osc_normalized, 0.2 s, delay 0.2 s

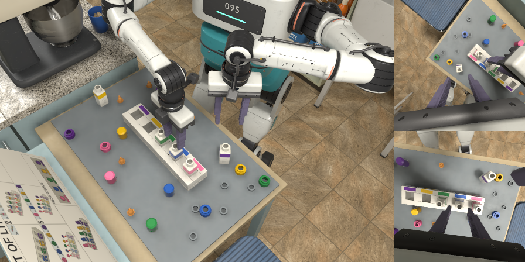R 493 18 148, 0 0 -100, 30 95 0, 50. L 403 146 238, 0 0 -100, 51 -86 0, 54. Base. Camera 951 377 1019, -49 -30 -82, -53 85 1

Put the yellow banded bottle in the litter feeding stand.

[-0.044, -0.138, 0.000, 0.000, 0.000, 0.000, 0.22, -0.001, -0.001, -0.144, 0.000, 0.000, 0.000, 0.15, 0.000, 0.000, 0.000]
